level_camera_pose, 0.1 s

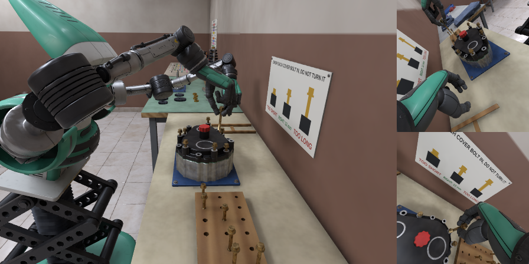R 66 210 675, 5 100 -1, 100 -5 -4, 3, tips 15 38 124, 24 56 125, 6 56 125, -10 41 63, -22 39 57. L 124 310 993, -1 100 2, -3 -2 100, 30, tips 15 -24 124, 24 -69 125, 6 -69 125, -10 -40 66, -21 -39 60. Base. Camera 429, 0 38 92, 100 -1 0
R517552419505600499600495496003t500500500i500500500m500500500r500500500l500500500 L531578498499600502497498600030t500500500i500500500m500500500r500500500l500500500 B500500500

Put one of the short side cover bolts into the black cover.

R517554434505600499600495498002t501500500m500499499 Ll501500500
